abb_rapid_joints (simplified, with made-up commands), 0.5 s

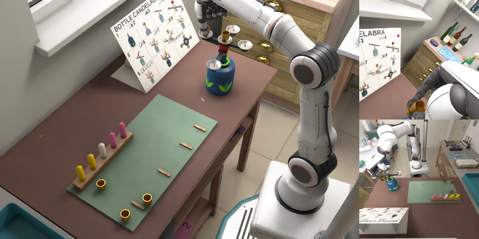R joints 25 10 76 -58 89 37, 554 -346 1060, 1 0 -100, 9 -100 0, 8, tips 13 44 176, 26 84 178, 9 63 100, -14 59 89, -31 58 80. Torso joints 321. Camera 187 834 1934, 24 -62 -75, -93 -37 1
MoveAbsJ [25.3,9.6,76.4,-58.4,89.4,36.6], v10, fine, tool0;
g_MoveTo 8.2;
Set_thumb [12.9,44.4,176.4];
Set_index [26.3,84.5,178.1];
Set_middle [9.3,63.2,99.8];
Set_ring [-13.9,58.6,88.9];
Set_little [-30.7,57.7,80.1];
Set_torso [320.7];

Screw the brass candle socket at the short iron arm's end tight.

MoveAbsJ [25.3,9.6,76.4,-58.6,89.8,36.6], v10, fine, tool0;
g_MoveTo 16.6;
Set_thumb [21.2,38.3,177.1];
Set_index [21.6,91.2,178.4];
Set_middle [9.3,63.1,99.8];
Set_ring [-14.0,58.5,88.6];
Set_little [-30.3,57.7,80.1];
